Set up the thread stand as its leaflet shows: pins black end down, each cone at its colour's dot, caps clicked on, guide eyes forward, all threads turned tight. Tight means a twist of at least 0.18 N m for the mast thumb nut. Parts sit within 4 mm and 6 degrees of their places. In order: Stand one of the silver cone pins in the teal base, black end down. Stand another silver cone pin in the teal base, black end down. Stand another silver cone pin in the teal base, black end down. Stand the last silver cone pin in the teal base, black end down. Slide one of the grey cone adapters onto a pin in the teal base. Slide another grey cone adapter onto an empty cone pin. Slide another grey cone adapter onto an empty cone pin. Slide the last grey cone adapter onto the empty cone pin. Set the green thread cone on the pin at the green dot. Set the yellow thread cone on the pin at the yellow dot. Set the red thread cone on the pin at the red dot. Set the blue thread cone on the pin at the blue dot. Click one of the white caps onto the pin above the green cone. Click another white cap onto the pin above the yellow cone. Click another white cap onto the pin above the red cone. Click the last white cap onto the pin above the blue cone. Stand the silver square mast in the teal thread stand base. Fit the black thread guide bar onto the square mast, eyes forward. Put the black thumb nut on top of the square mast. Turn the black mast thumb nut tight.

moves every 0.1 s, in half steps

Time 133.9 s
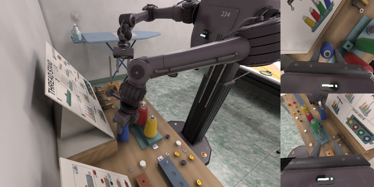C537 R481588414501574433400500498043e518528526 L489617344482598510551500586044e571519330

L504500501500500500494
hold
hold
L504488499
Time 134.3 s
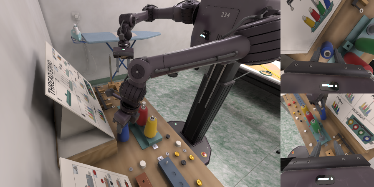C537 R481588414501574433400500498043e518528526 L489617344482598510551500586043e570518330

L504470499
L503448507
L506432520
L506422536
